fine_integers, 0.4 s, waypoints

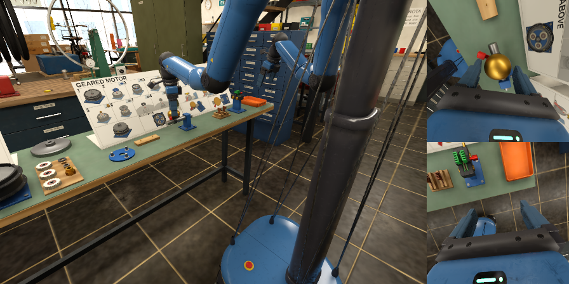R 407 -343 192, 35 -14 -93, -5 -99 13, 94. L 564 178 111, 0 0 -100, 89 -46 0, 69. Base. Camera -257 696 439, 64 -61 -46, -69 -72 -1
40704,-34275,19228,29596,-382,5332,9400,56392,17789,11109,-26812,-16367,-10,6851,0,0,0

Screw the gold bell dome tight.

40661,-34290,19172,29597,-383,5336,9400,56299,17804,11940,-26898,-16225,-12,7653,-3,1,2
